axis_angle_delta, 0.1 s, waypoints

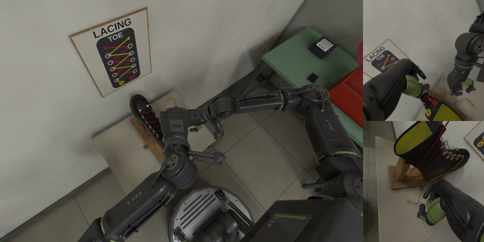R 484 -114 59, -2 4 -100, 67 75 1, 7, tips 18 31 107, 18 63 108, 6 44 74, -10 40 66, -21 39 59. L 484 -33 270, 38 -24 -89, -72 53 -45, 6, tips 15 -32 124, 16 -62 125, 7 -43 74, -10 -40 66, -22 -39 60. Base. Camera 314 154 800, 27 -34 -90, -62 -78 11

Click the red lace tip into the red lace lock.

right position: 0.2 0.2 -1.8; rotation: -0.13 -0.09 0.99 9.1; gripper: 0.8; thumb: 0.0 0.0 0.0; index: 0.0 0.1 0.0; middle: 0.0 0.0 -0.1; ring: 0.0 0.0 0.0; little: -0.1 0.1 -0.1
left position: 0.1 0.0 0.0; gripper: 0.6; thumb: -0.1 0.1 0.0; index: 0.0 0.0 0.0; middle: 0.0 0.0 -0.1; ring: 0.0 0.0 -0.1; little: 0.0 0.0 0.0
